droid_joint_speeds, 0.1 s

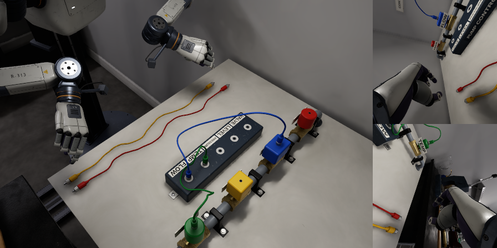R joints 58 79 -79 133 16 -103 70, 428 -459 160, -6 -61 -79, 89 -40 24, 16, tips 15 25 124, 15 69 126, 6 43 74, -10 40 66, -21 40 60. L joints 74 17 -91 103 14 -105 58, 583 67 153, 29 57 -77, -96 19 -22, 16, tips 15 -25 124, 15 -68 125, 7 -44 74, -10 -40 66, -21 -39 59. Torso joints 723. Base. Camera 908 -698 807, -30 57 -76, 88 47 0

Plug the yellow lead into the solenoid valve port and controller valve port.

[-0.18, -0.12, -0.24, -0.07, -0.15, -0.14, -0.31, 0.84, 0.000, 0.000, 0.000, 0.000, 0.000, 0.000, 0.000, 0.000, 0.000, 0.000, 0.000, 0.000, 0.000, 0.000, 0.000, 0.06, 0.05, -0.39, -0.11, 0.10, 0.10, -0.23, 0.84, 0.000, 0.000, 0.000, 0.000, 0.000, 0.000, 0.000, 0.000, 0.000, 0.000, 0.000, 0.000, 0.000, 0.000, 0.000, -0.002, 0.000, 0.000, 0.00]
